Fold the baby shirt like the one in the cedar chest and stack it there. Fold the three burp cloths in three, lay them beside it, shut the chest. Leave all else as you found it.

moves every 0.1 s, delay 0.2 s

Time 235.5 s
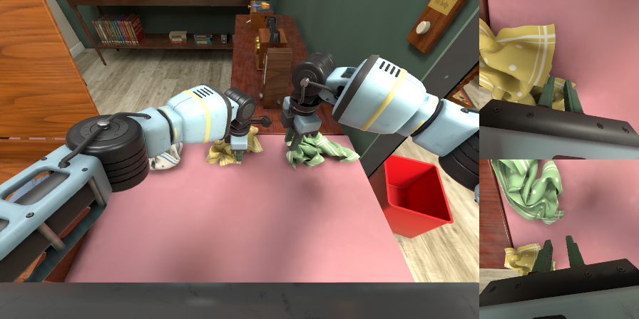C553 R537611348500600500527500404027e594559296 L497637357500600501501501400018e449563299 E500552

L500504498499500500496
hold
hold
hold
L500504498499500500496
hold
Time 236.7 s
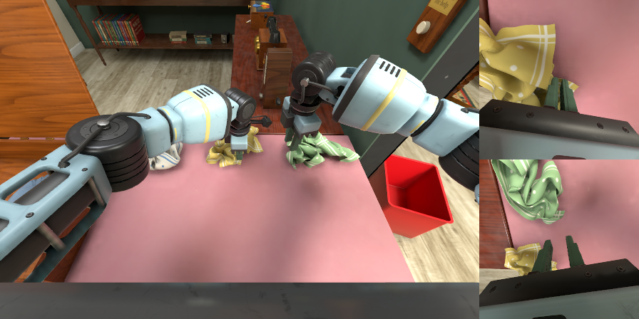C553 R537611348500600500527500404027e594559296 L497637357500600501501501400006e449563299 E500552

L499503499499500500497
hold
hold
L500503498499500500507
hold
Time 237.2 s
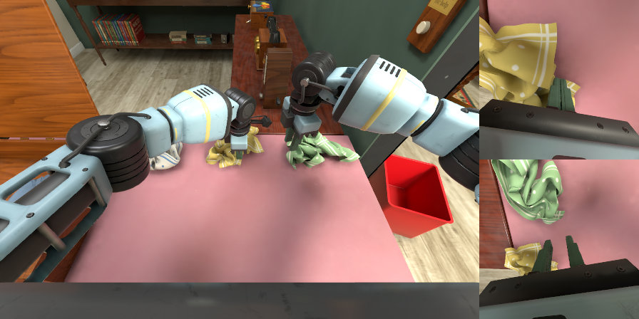C553 R537611348500600500527500404027e594559296 L497637357500600500501500400000e449563299 E500552

hold
L500504500500500499495
hold
hold
hold
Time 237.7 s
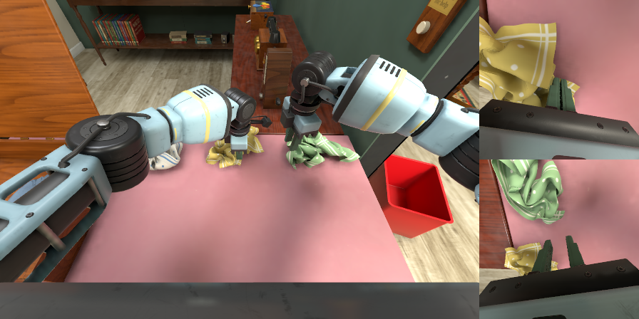C553 R537611348500600500527500404027e594559296 L497637357500600501502501400000e449563299 E500552

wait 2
L500498498
L500493497499500500522
L500494496
L500497494
L500499493
L500499493
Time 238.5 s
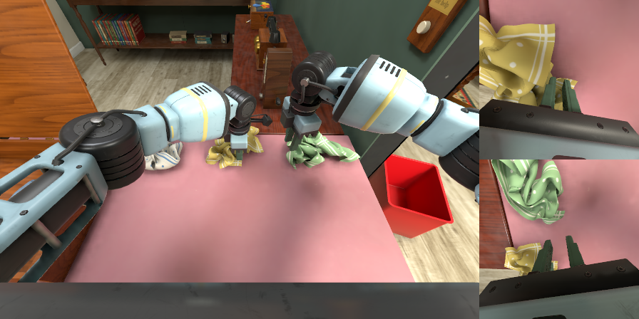C553 R537611348500600500527500404027e594559296 L497635355500600500501500400021e447562300 E500552

L500500493
L500500494e495496501
L500502496
L500504498
L500506499
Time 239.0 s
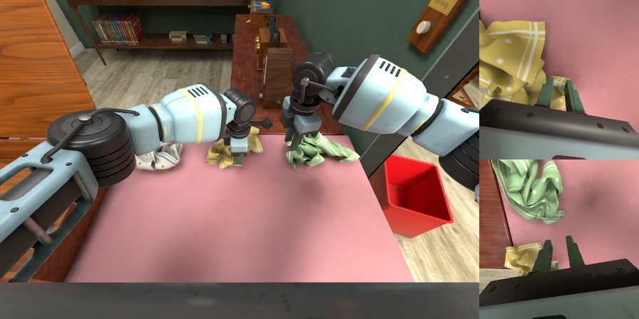C553 R537611348500600500527500404027e594559296 L497635352500600500502500400022e443561300 E500552

L500506500
L500506500
L500505500
L500504500
hold
